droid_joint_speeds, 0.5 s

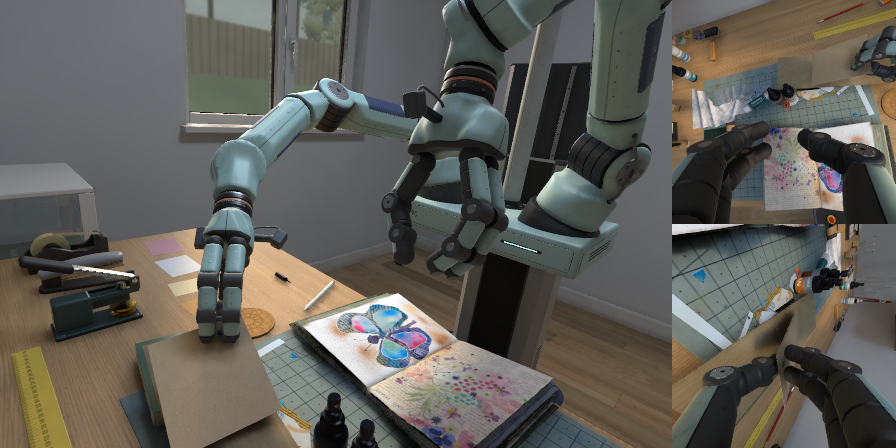R joints 7 74 29 53 -12 33 -72, 888 36 90, 44 65 -62, 35 51 79, 0, tips 0 -11 176, 15 9 177, -15 10 177. L joints -25 36 -23 88 -36 47 92, 737 227 232, 38 13 -91, -8 -98 -17, 34, tips 0 29 177, 15 -27 178, -15 -27 178. Torso joints 453. Camera 1084 441 382, -66 -69 -30, -74 67 8

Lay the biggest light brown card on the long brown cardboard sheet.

[0.07, 0.07, 0.04, 0.01, 0.00, -0.05, -0.07, 1.00, 0.000, -0.005, 0.002, 0.000, 0.005, 0.002, 0.000, 0.006, 0.002, 0.00, 0.00, 0.00, 0.00, 0.00, 0.00, 0.00, 0.77, 0.000, 0.000, 0.000, 0.000, 0.000, 0.000, 0.000, 0.000, 0.000, 0.000]
